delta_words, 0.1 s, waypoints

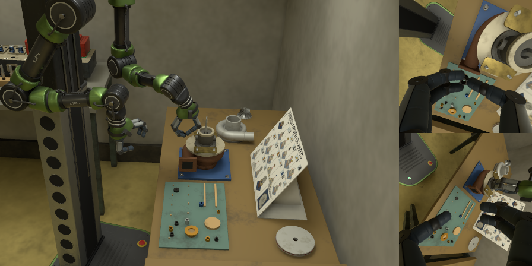R -190 916 1386, 42 77 48, 53 -64 56, 46, tips 0 -32 130, 12 31 131, -12 31 131. L -18 990 1558, -7 100 -2, 96 7 27, 3, tips 0 11 129, 12 -10 131, -12 -9 131. Base. Camera 1184, 2 53 85, 100 -4 0

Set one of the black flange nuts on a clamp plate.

R left 1 near 1 tipaway 0 open 1t500500500i500500500m500500500 L left 1 near 1 tipaway 0 close 1t500500500i500501500m500501500 B493523531
